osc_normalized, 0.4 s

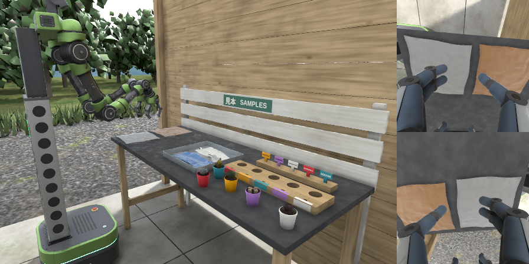R 590 -81 973, 0 0 -100, -100 -1 0, 59, tips 0 -39 145, 12 38 146, -12 37 146. L 588 91 972, 1 0 -100, 100 1 1, 57, tips 0 37 145, 12 -36 146, -12 -37 146. Base. Camera -201 -1773 1320, 56 79 -25, 82 -58 -1

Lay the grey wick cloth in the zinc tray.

[-0.308, 0.030, -0.032, 0.000, 0.000, 0.000, 0.05, 0.000, 0.000, 0.000, 0.000, 0.000, 0.000, 0.000, 0.000, 0.000, -0.315, 0.033, -0.030, 0.002, 0.009, 0.014, 0.04, 0.000, 0.000, 0.000, 0.000, 0.000, 0.000, 0.000, 0.000, 0.000, 0.000, 0.000, 0.000]
